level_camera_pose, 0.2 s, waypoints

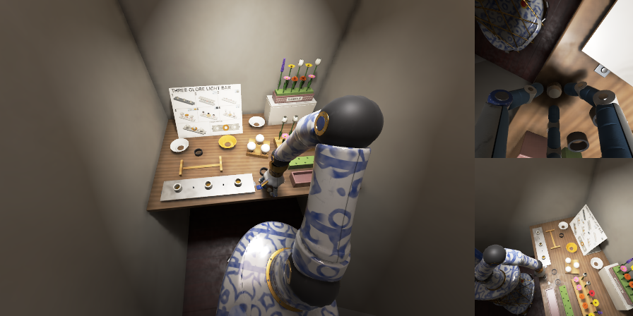R 162 721 372, 0 100 0, -14 0 99, 36, tips 0 -26 147, 22 13 147, -22 13 147. Base. Camera 754, 0 79 61, 100 0 0
R541680343500600500486500599036t500500500i500500500m500500500 B500500500

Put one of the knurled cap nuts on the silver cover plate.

R541684343501600500486500599036
